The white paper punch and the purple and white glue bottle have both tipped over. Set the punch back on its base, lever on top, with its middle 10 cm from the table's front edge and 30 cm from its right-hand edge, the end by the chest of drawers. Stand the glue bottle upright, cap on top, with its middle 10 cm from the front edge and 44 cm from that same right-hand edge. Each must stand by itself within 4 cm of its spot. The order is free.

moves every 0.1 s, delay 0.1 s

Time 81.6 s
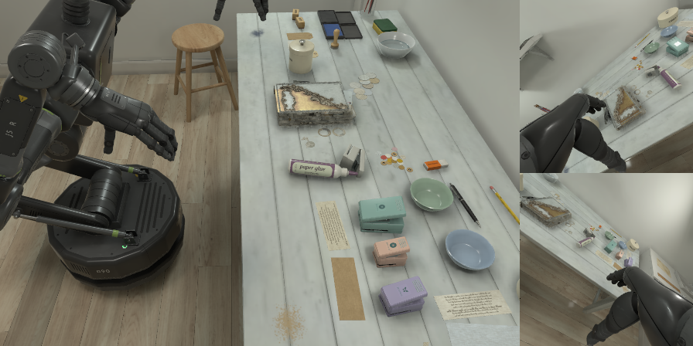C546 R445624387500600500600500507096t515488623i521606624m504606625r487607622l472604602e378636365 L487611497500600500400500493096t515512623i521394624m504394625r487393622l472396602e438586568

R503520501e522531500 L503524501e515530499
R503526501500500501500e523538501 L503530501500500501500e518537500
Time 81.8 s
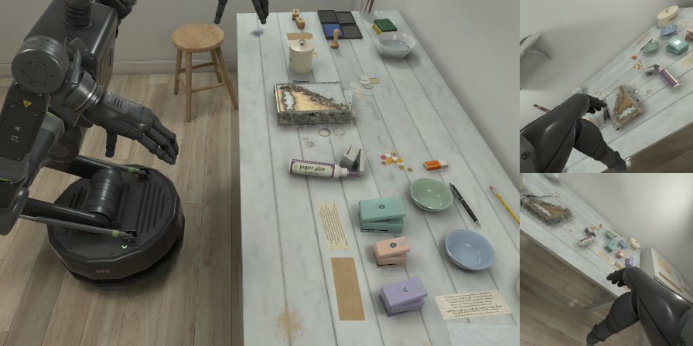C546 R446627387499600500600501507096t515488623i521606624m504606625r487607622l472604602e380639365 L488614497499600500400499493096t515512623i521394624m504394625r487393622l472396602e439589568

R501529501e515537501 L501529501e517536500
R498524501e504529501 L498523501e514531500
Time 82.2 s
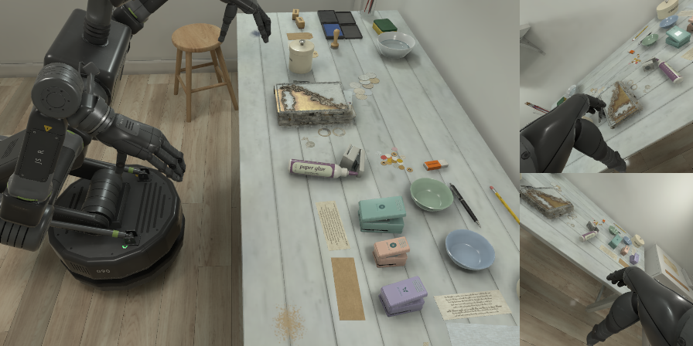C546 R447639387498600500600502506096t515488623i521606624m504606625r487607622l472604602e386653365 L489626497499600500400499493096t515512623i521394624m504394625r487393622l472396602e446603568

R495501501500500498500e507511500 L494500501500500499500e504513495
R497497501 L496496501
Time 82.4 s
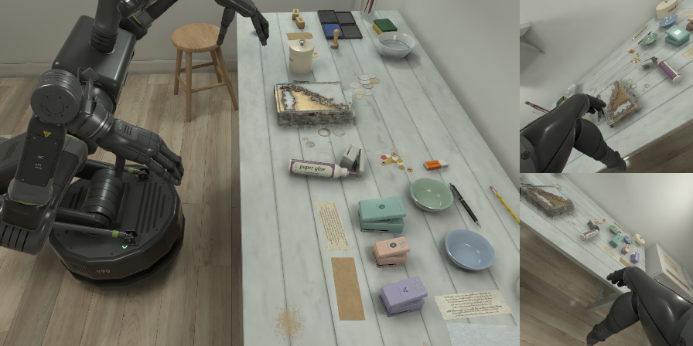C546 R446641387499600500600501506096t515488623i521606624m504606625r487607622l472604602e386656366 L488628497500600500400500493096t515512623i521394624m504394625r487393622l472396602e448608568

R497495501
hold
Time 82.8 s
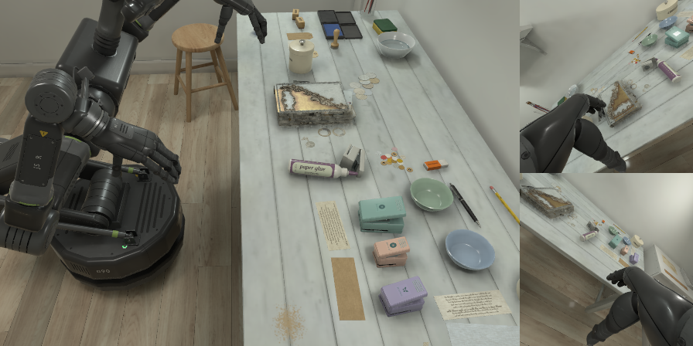C546 R445640387501600500600499506096t515488623i521606624m504606625r487607622l472604602e387658366 L487626497500600500400500493096t515512623i521394624m504394625r487393622l472396602e448608568

R503509505502495495500t500506501i500494501m500494500r500494500l500496502
R503517508505490490500t500511501i500489501m500488500r500488500l500491504
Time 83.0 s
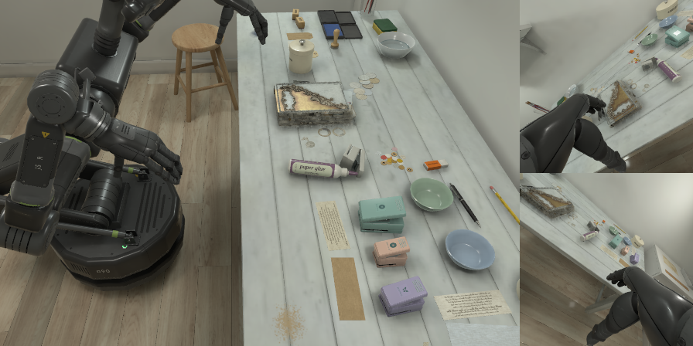C546 R446641388501600501600499507096t515488623i521606624m504606625r487607622l472604602e387658366 L487627497500600500400500493096t515512623i521394624m504394625r487393622l472396602e448609568

R505521510506488487500t500511501i500488501m500488500r500488500
R508521510506487486500t500512500i500489500m500488500r500488500
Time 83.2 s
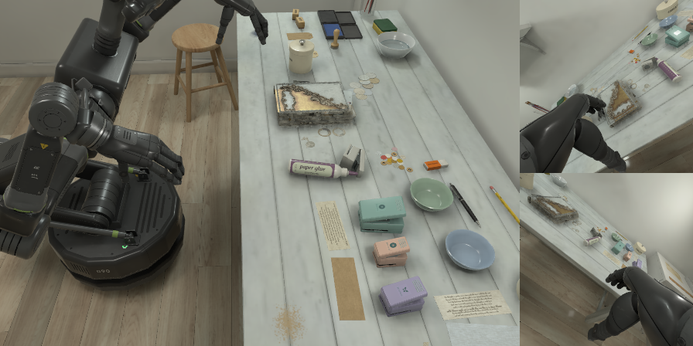C546 R447645389508600505598491515087t515496624i521597626m504598625r488598622l472598605e380661366 L487627497500600500400500493096t515512623i521394624m504394625r487393622l472396602e448609568

R511520511506487486500t500506501i500498500m500499500r500494500l501495502e466519510
R513518511506487485500t501520500i500491500m500495500r500496500l501495503e473520509
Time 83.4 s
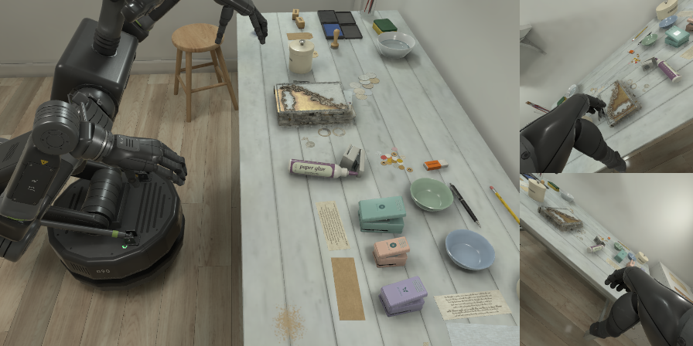C546 R449649392517598510595481523074t515502624i521591626m504592625r488592622l472596606e373665368 L487627497500600500400500493096t515512623i521394624m504394625r487393622l472396602e448609568

R516517512506488485500t500502500i500498500e480519508
R518515511505488485500t500513499i500493500m500495500r500499500
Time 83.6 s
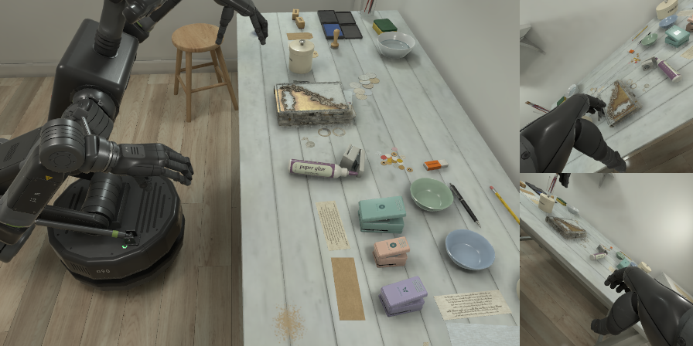C546 R453653394525595516591471531064t515511625i521588626m504591625r488590622l473592608e367669369 L487627497500600500400500493096t515512623i521394624m504394625r487393622l472396602e448609568

R521516511504488485500t499493499i500502500m500499500
R524513512503488485500
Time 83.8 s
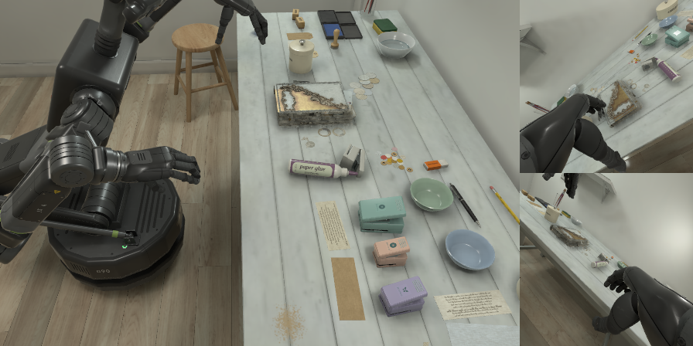C546 R457656396533592521584461537059t515513625i521586626m504588625r488589622l473591609e365672371 L487627497500600500400500493096t515512623i521394624m504394625r487393622l472396602e448609568

R528512514502487485500
R531511514500487485500t500496500
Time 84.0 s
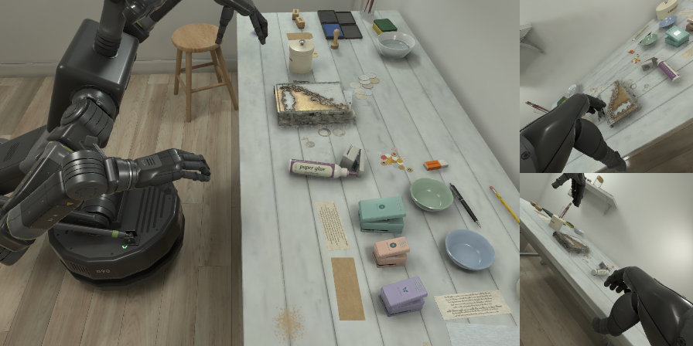C546 R462659399540588526576452543066t515508624i521588626m504589625r488589622l473591609e365675371 L487627497500600500400500493096t515512623i521394624m504394625r487393622l472396602e448609567

R536510515499487485500
R540509516498487486500e525494492
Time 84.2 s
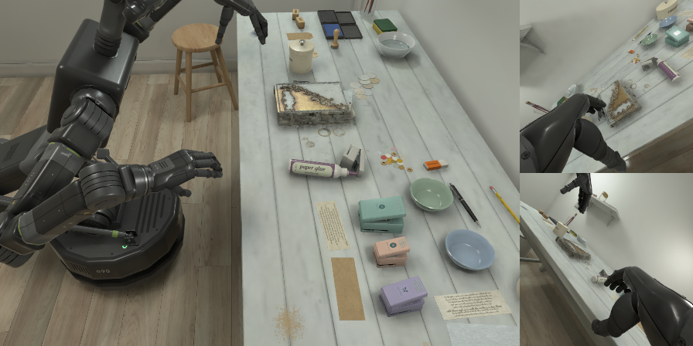C546 R469661402546583531567445550068t515506624i521588626m504589625r488589622l473591609e367677371 L487627497500600500400500493096t515512623i521394624m504394625r487393622l472396602e448609567

R545507518495487487500e532484489
R548505519493488488500
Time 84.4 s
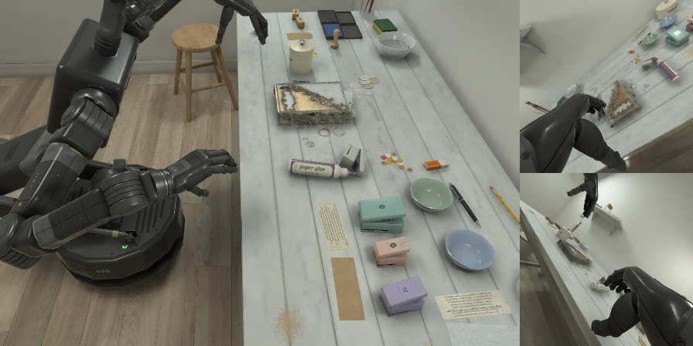C546 R478663405551579534556439556068t515505624i521588626m504589625r488589622l473591609e372676369 L487627497500600500400500493096t515512623i521394624m504394625r487393622l472396602e448609568

R551504520491488491500 L499500501
R551499519489488494500
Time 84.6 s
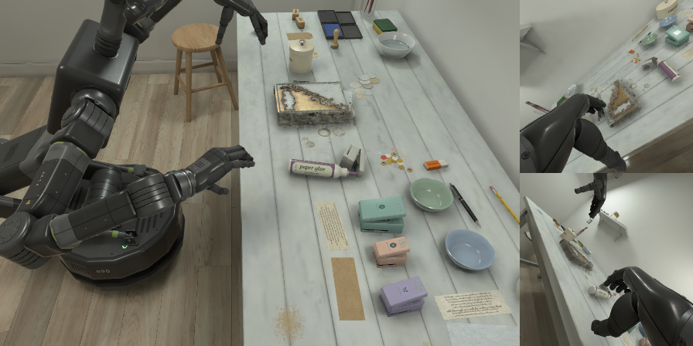C546 R489664409554577535546439564068t515505624i521588626m504589625r488589622l473591609e380672367 L487627497500600500400500493096t515512623i521394624m504394625r487393622l472396602e448609567

R550499520487489497500
R549499521485489499500
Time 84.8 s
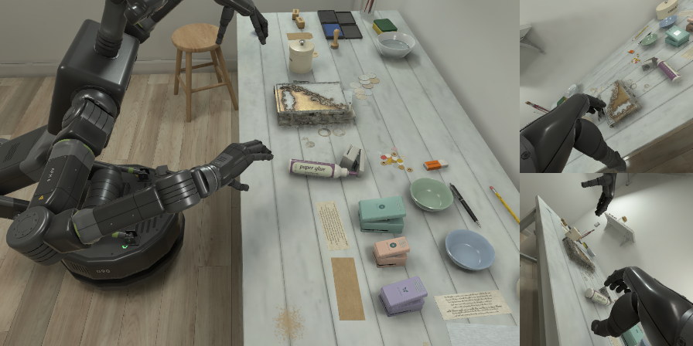C546 R499664413553578533538443573068t515505624i521588626m504589625r488589622l473591609e391665366 L487627497500600500400500493096t515512623i521394624m504394625r487393622l472396602e448609567

R546499521484489501500
R543499521484490504500
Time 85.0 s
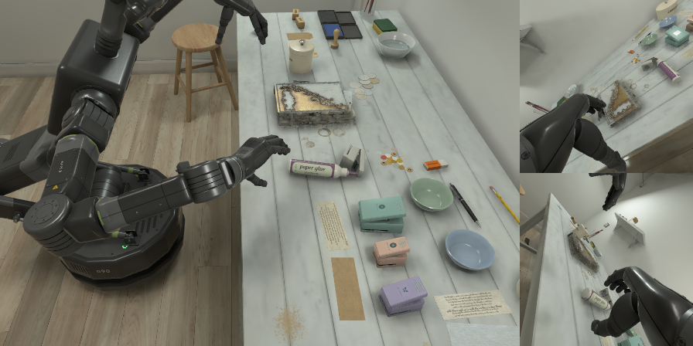C546 R509665417551581529532451581068t515505624i521588626m504589625r488589622l473591609e403656366 L487627497500600500400500493096t515512623i521394624m504394625r487393622l472396602e448609567

R538499520484491506500
R535499519485491507500
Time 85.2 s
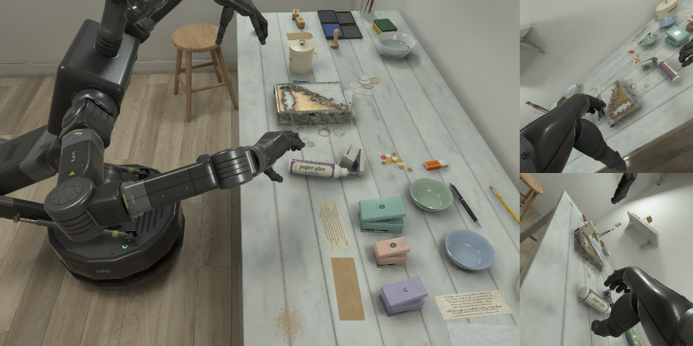C546 R518665421546586523528461588068t515505624i521588626m504589625r488589622l473591609e414648370 L487627497500600500400500493096t515512623i521394624m504394625r487393622l472396602e448609567

R530500518486491508500
R526502518486491508500
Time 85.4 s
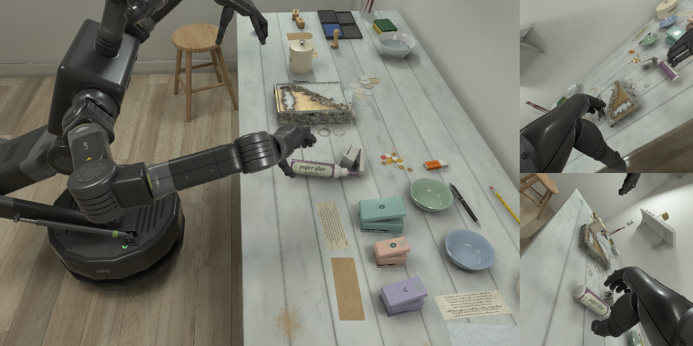C546 R524666425540590517523472593068t515505624i521588626m504589625r488589622l473591609e425641375 L487627497500600500400500493096t515512623i521394624m504394625r487393622l472396602e448609567

R521502517489493507500
R516502515492495506500
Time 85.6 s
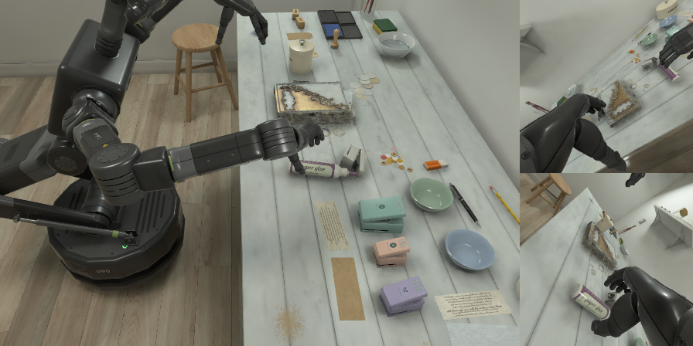C546 R529666428534593511518482597068t515505624i521588626m504589625r488589622l473591609e434636382 L487627497500600500400500493096t515512623i521394624m504394625r487393622l472396602e448609567

R508501509495497503500
R502500504498499501500
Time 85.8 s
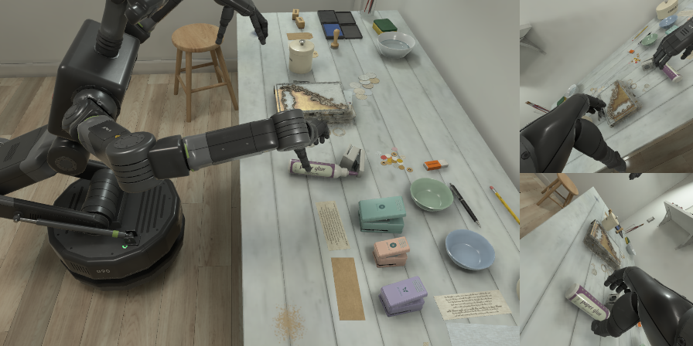C546 R532667431530595507516488598068t515505624i521588626m504589625r488589622l473591609e441633388 L487627497500600500400500493096t515512623i521394624m504394625r487393622l472396602e448609567

hold
R499498501
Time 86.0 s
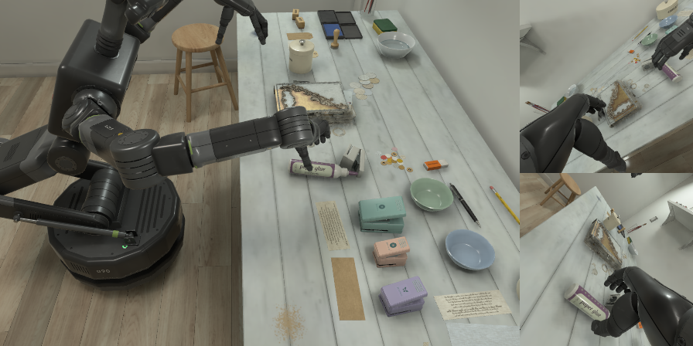C546 R532667431530595506516488598068t515505624i521588626m504589625r488589622l473591609e442633390 L487627497500600500400500493096t515512623i521394624m504394625r487393622l472396602e448609567

hold
R501504503497500501500t500504500i500496500m500496500r500496500l500496501
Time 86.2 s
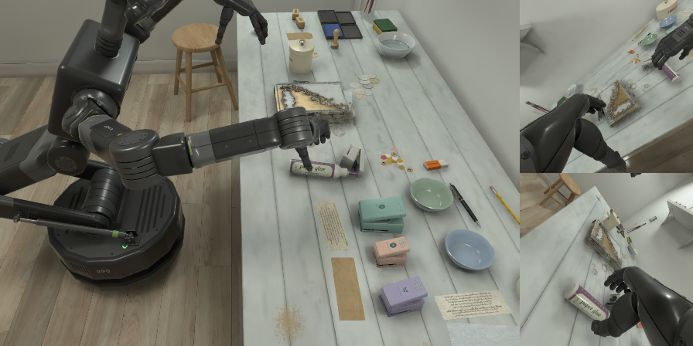C546 R532667431530595507516488598068t515505624i521588626m504589625r488589622l473591609e442633390 L487627497500600500400500493096t515512623i521394624m504394625r487393622l472396602e448609567

R505515504492499503500
R507523505491499504500t500502500i500501500m500499500l500497500
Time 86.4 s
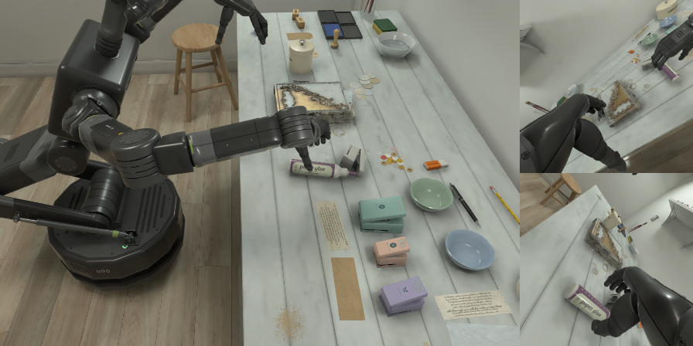C546 R533669431529596504516491598065t515507624i521587626m504587625r488587622l473589609e443633390 L487627497500600500400500493096t515512623i521394624m504394625r487393622l472396602e448609567

R507524504493499503500t501510500i500497500m500498500
R504520502t500501500i500499500m500499500
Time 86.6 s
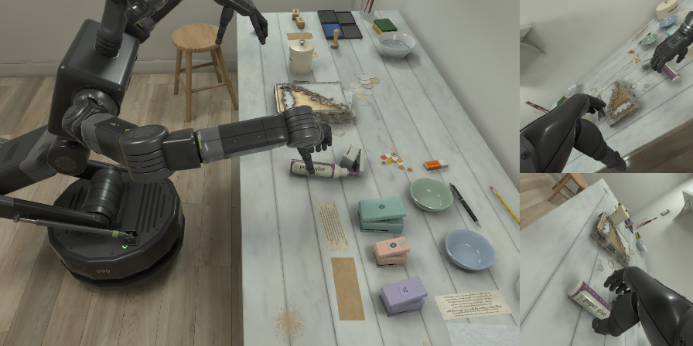C546 R535674432526597498515498599063t515508624i521586626m504586625r488586622l473586609e446632393 L487627497500600500400500493096t515512623i521394624m504394625r487393622l472396602e448609567

R502517501498500501500t500506500i500496500m500498500
R501511500t500496500i500500499
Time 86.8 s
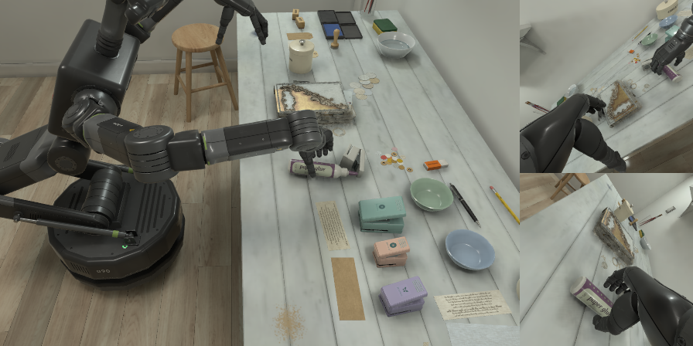C546 R536678432525597497515500599057t515513624i521584626m504585625r488585622l473587609e447634394 L487627497500600500400500493096t515512623i521394624m504394625r487393622l472396602e448609567

R500505501
Ri500501500
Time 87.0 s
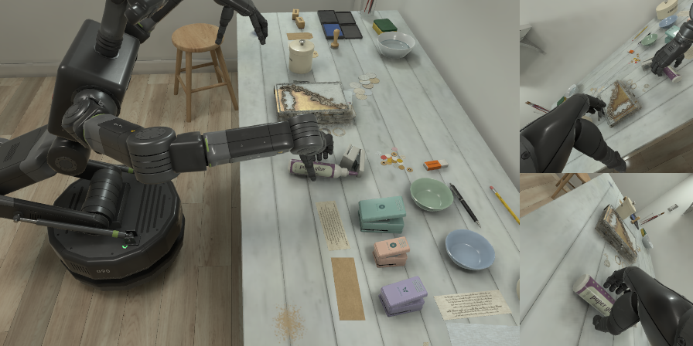C546 R536681432525597496515500599057t515512624i521583625m504584625r488585622l473587609e448634395 L487627497500600500400500493096t515512623i521394624m504394625r487393622l472396602e448609567

hold
hold
hold
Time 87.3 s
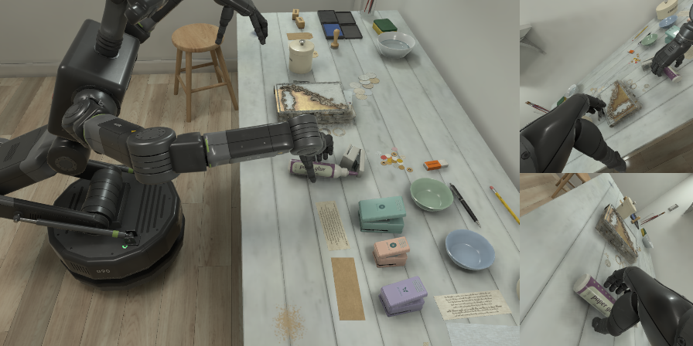C546 R536681432525597496515500599060t515509624i521584625m504584625r488585622l473587609e448635394 L487627497500600500400500493096t515512623i521394624m504394625r487393622l472396602e448609567

hold
R499497501
R498496501
R498497502
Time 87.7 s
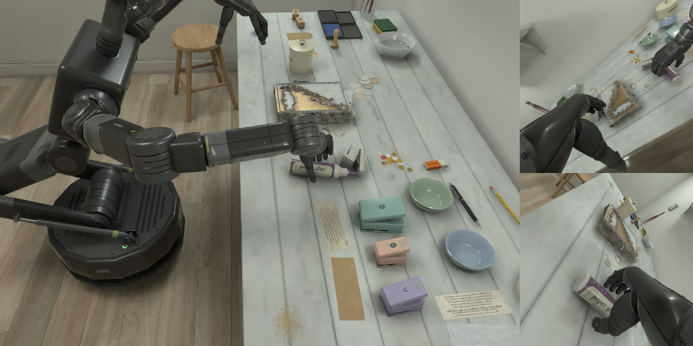C546 R536681432525597496515500599060t515509624i521584625m504584625r488585622l473587609e448635394 L487627497500600500400500493096t515512623i521394624m504394625r487393622l472396602e448609567

hold
hold
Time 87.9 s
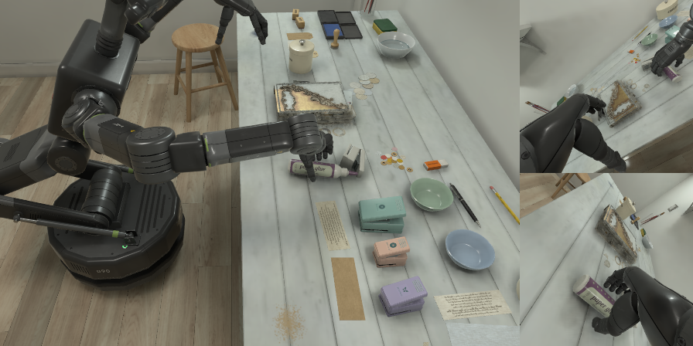C546 R536680432525597496515500599060t515509624i521584625m504584625r488585622l473587609e448634394 L487627497500600500400500493096t515512623i521394624m504394625r487393622l472396602e448609567

hold
Rt500502500i500498500m500498500r500498500l500497500
Rt500508500i500492500m500492500r500492500l500491500
Rt500512500i500488500m500488500r500488500l500487500
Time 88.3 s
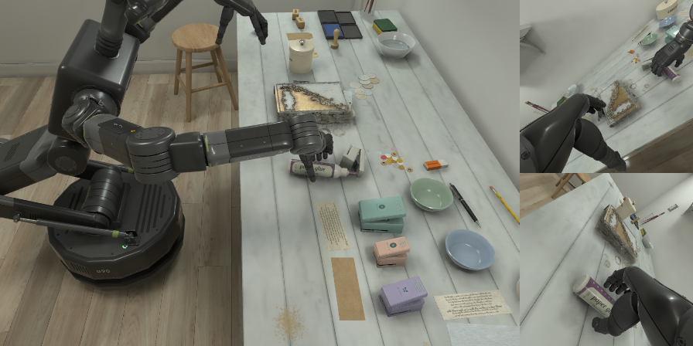C546 R536681432525597496515500599059t515510624i521584625m504584625r488585622l473586609e448634394 L487627497500600500400500493096t515512623i521394624m504394625r487393622l472396602e448609567

Rt500512500i500488500m500488500r500488500l500488500
Rt500510500i500489500m500489500r500488500l500495500
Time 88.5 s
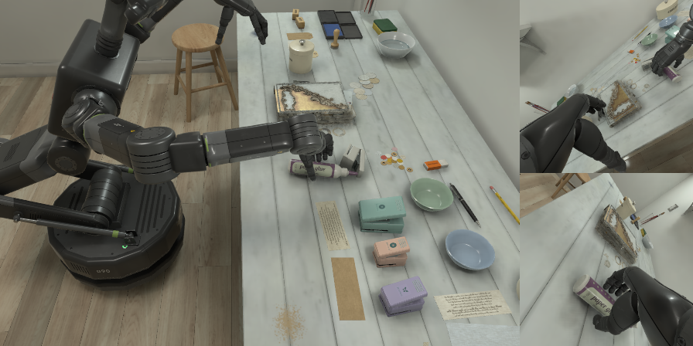C546 R536681432525597496515500599047t515516624i521577626m504577625r488579622l473578609e448634394 L487627497500600500400500493096t515512623i521394624m504394625r487393622l472396602e448609567

Rt500508500i500494500m500495500r500495500l500495500
Rt500503499i500497499m500499499r500494500l500495500
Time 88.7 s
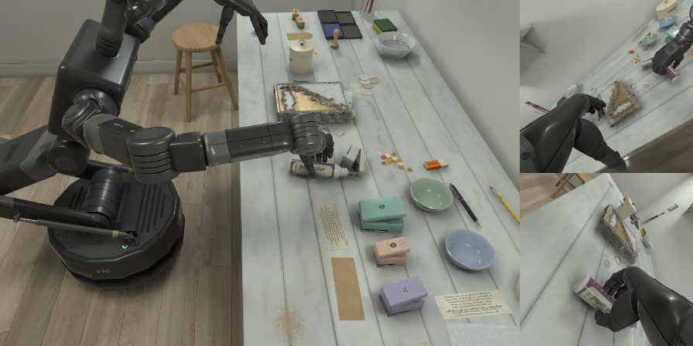C546 R536681432525597496515500599034t515522625i521571626m504571626r488571622l473572609e448634394 L487627497500600500400500493096t515512623i521394624m504394625r487393622l472396602e448609567

Rt502519495i500490497m500495498
R498497500t503533487i499483494m500491496
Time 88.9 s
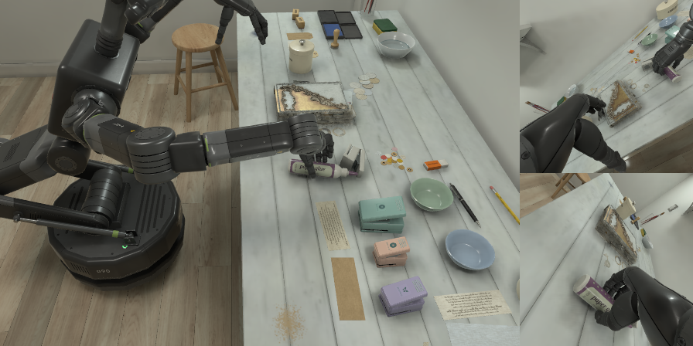C546 R536680432525597496515500599033t515522625i521570626m504570626r488568622l473570609e448634394 L487627497500600500400500493096t515512623i521394624m504394625r487393622l472396602e448609567

R494486497500500499500t504538485i499480494m500490497r500494498
R489474494500500498500i499479493m500489496r500493498
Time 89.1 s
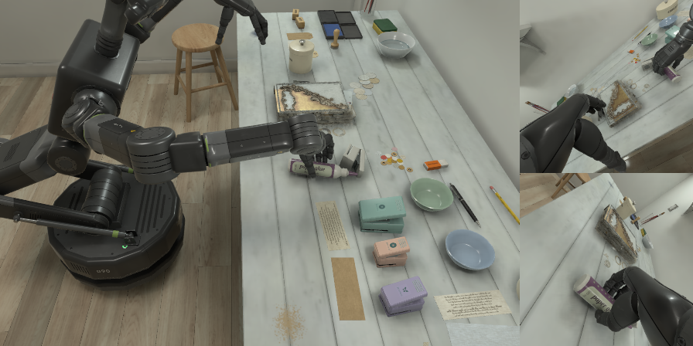C546 R536681432525597496515500599031t516524624i521570625m504570625r487567622l473568609e448634394 L487627497500600500400500493096t515512623i521394624m504394625r487393622l472396602e448609567

R485468492497500493500t503537485i500476492m501486496l500497500
R482470491493500487500t501534486i500476493m501487496
